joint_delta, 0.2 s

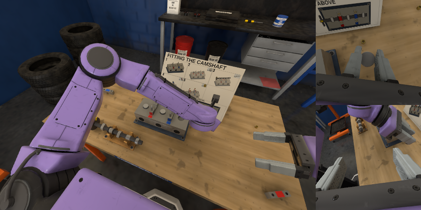R joints 141 101 47 130 119 79 -71, 363 -200 252, 3 89 -46, 97 -14 -19, 94. L joints 115 10 61 107 47 58 72, 513 -79 118, 58 -27 -77, -42 -91 0, 28. Torso joints 746. Base. Head 22 50. Camera 122 27 618, 60 24 -76, 37 -93 0

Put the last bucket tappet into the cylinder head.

R481497553510333480740500 L572591482594512542525472 T499 B500500500
